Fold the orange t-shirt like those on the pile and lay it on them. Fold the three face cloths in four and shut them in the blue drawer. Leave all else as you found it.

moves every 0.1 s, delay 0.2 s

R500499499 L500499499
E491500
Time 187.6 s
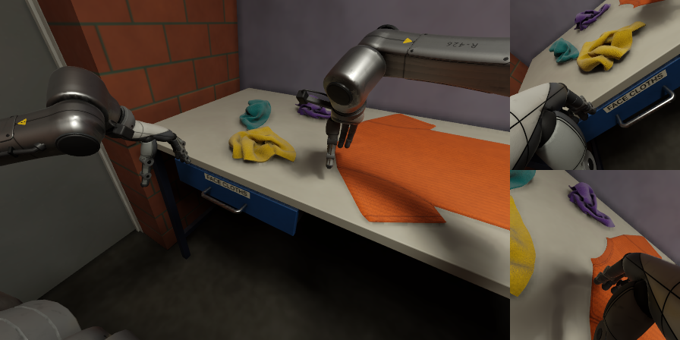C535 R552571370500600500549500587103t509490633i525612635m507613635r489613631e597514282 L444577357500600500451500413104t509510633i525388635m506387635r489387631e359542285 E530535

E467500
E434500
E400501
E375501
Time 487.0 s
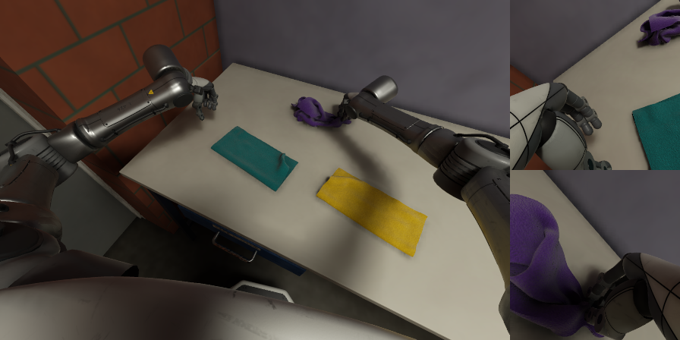C555 R591648414500600502504498600000t518549632i528562636m506554632r489555631e604580302 L459621393499600497460497409045t514480634i525419635m507419635r489419631e386588312 E512555

R500499498t503526487i493479492
R499496498t503526487m500496499
R499490498t503526487r500499500
R498484498501500500500t503525487i498476490
R497478498t503526487r500499500
R497476497501500500500t503526487
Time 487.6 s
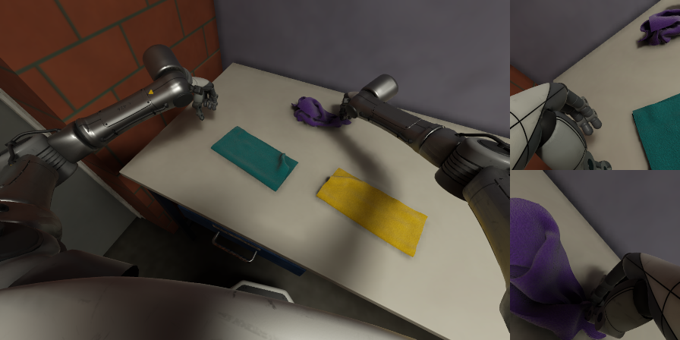C555 R590644414500600503504497600000t519550632i521564637m506553633r489554631e606579301 L459621393499600497460497409045t514480634i525419635m507419635r489419631e385588312 E512555

R496471496503500500500t503526487m500496498
R495467495504500500500t503526487i503475490
R495461493505500500500t503526486e516485495
R494456492505499500500t503525486i501474489r500499500
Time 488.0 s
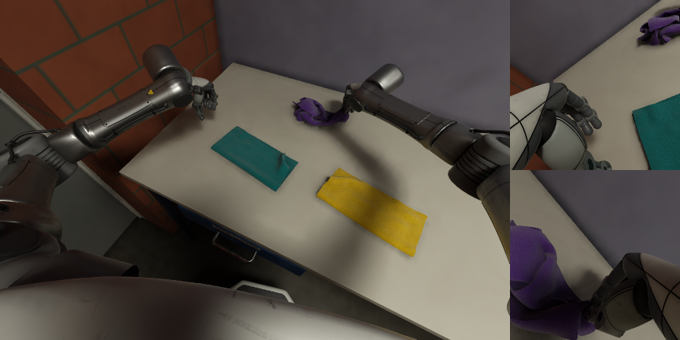C555 R589634413500600506504494600000t519550632i519565637m506553633r489553631e612576298 L459621393499600497460497409045t514480634i525419635m507419635r489419631e385588312 E512555

R493452491505499500500t502525486i495474489m500497498
R493449490505500500500t502524487m500497499
R493448489505500500500t502524487r500499500
R494449489504500500500t502524487i492476490
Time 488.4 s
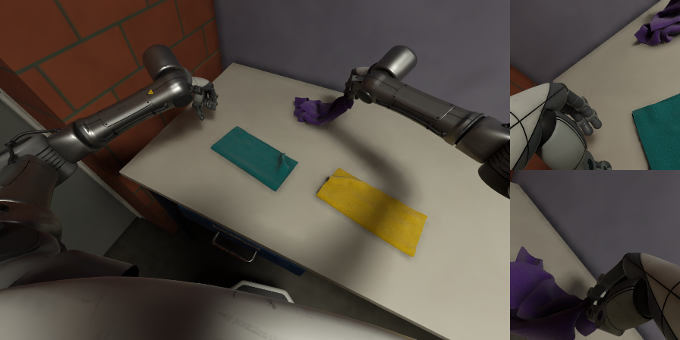C555 R586615411501599514504486599000t519552631i528563637m506551632r489553631e620568295 L459621393499600497460497409045t514480634i525419635m507419635r489419631e385588312 E512555

R495451488504500500500t502524487
R496454487505500500500t502524487m499496498e510481496
R499456486506500500500t502523487i489480491e512481493
R501457485506499500500t502523487
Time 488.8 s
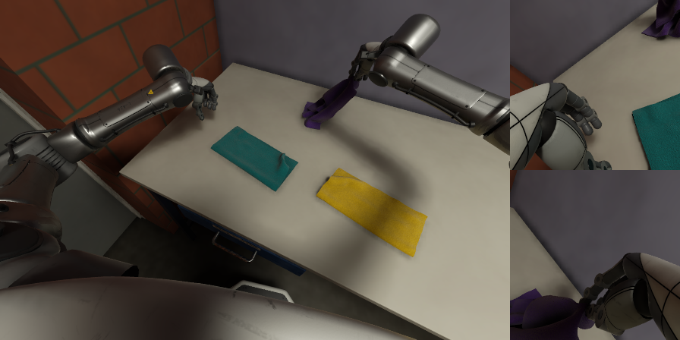C555 R583591406502597523504477597000t519554631i533559636m506551632r489552631e625561292 L459621393499600497459497409045t514480634i525419635m507419635r489419631e385588312 E512555

R504457483506499501500t502522488
R507457482505500500500t502522488
R510459480505500500500t502521488
R512459479506500500500t502521488
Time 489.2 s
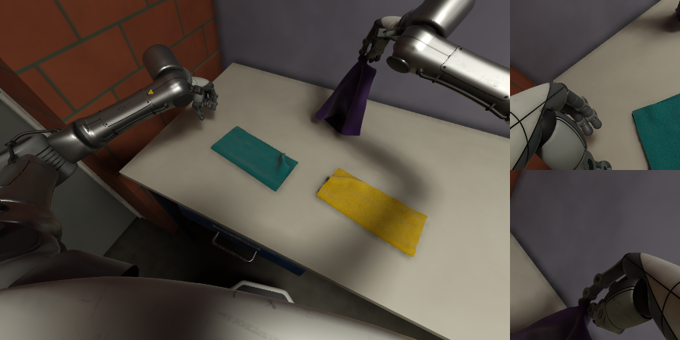C555 R585573400501595531503469595000t520555631i533560636m505549631r489552631e632554287 L459621393499600497460497409045t514480634i525419635m507419635r489419631e385588312 E512555

R514459477506500500500t502521488
R515459476506500500500t502521488e516482479
R517460475506500500500t502521488
R517462475505500500500t502521488
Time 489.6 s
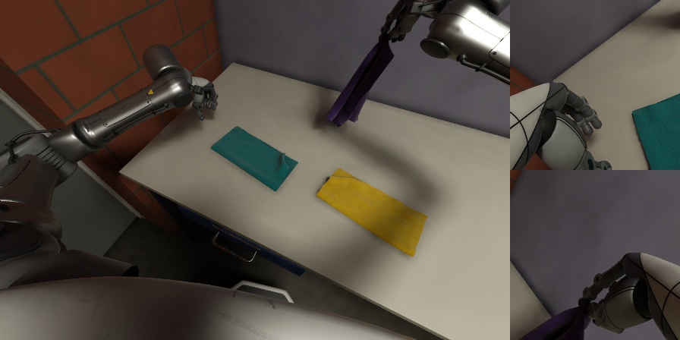C555 R589558392502592539503461592000t520556631i533560636m505549631r489552631e639547278 L459621393499600497459497409045t514480634i525419635m507419635r489419631e385588312 E512555

R515469478504500500500t502521488
R511478484503500500500t502521488
R506489491502500500500t502521488
R502496497t502521488
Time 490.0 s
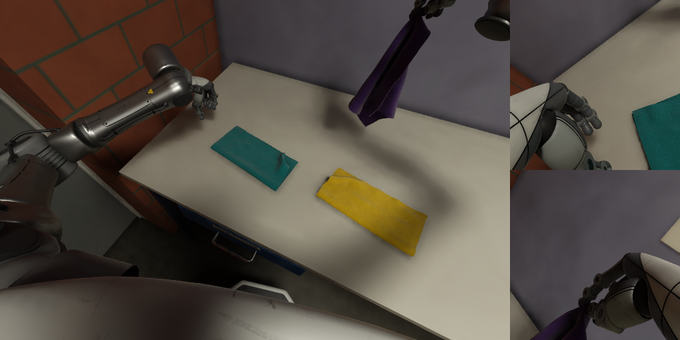C555 R596543383502589546503454589000t520556630i533560636m505549631r489552631e644541269 L459620393499600497460497409045t514480634i525419635m507419635r489419631e385588312 E512555

Rt502521488
Rt502521488
Rt502521488
Rt502521488
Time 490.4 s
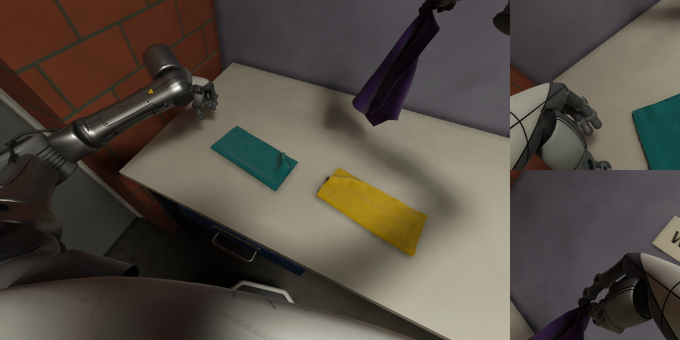C555 R597541382502588547503453588000t520556630i533560636m505549631r489552631e645541268 L459620393499600497460497409045t514480634i525419635m507419635r489419631e385588312 E512555

Rt502521488
Rt502521488
Rt502521488
Rt502521488
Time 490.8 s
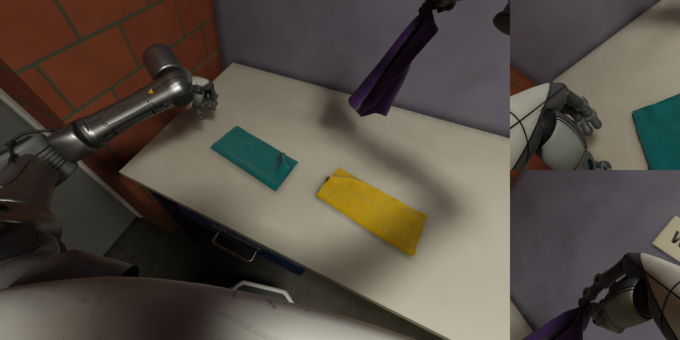C555 R597541382502588547503453588000t520556630i533560636m505549631r489552631e645541268 L459620393499600497460497409045t514480634i525419635m507419635r489419631e385588312 E512555

Rt502521488
Rt502521488
Rt502521488
Rt502521488
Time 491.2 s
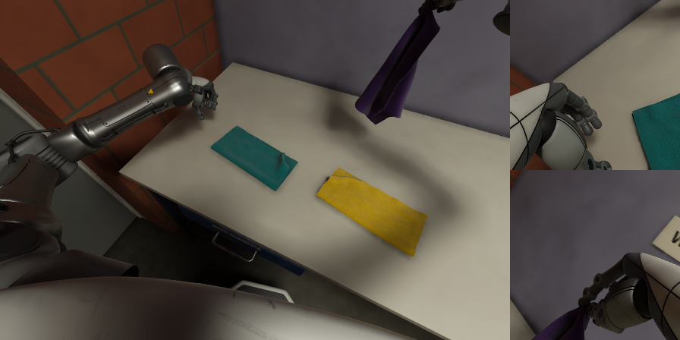C555 R597541382502588547503453588000t520556630i533560636m505549631r489552631e645541268 L459620393499600497460497409045t514480634i525419635m507419635r489419631e385588312 E512555

Rt502521488
Rt502521488
Rt502521488
Rt502521488
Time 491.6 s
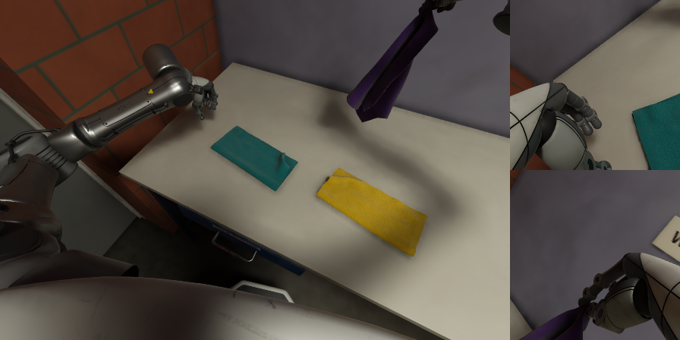C555 R597541382502588547503453588000t520556630i533560636m505549631r489552631e645541268 L459620393499600497460497409045t514480634i525419635m507419635r489419631e385588312 E512555

Rt502521488
Rt502521488
Rt502521488
Rt502521488
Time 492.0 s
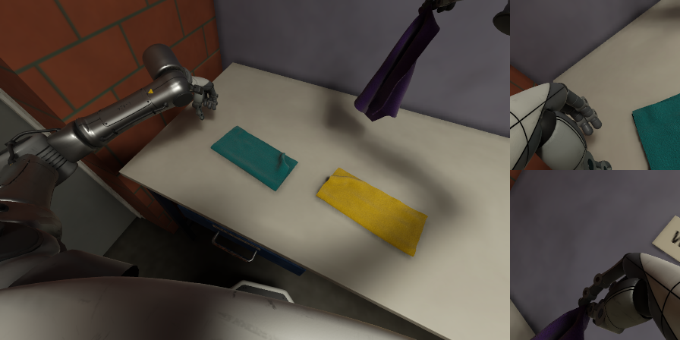C555 R597541382502588547503453588000t520556630i533560636m505549631r489552631e645541268 L459620393499600497460497409045t514480634i525419635m507419635r489419631e385588312 E512555

Rt502521488
Rt502521488
Rt502521488
Rt502521488
